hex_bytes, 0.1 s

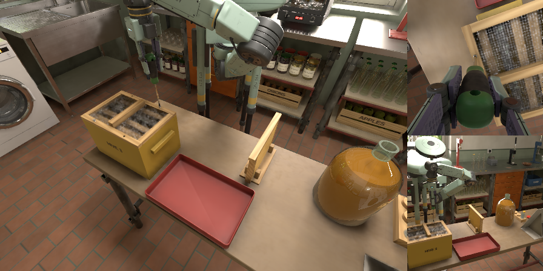R -173 319 646, 2 100 -2, -78 0 -63, 31. Base. Camera 686, -1 71 71, 100 1 0

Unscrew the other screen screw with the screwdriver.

8008008008177FF540E06800800800
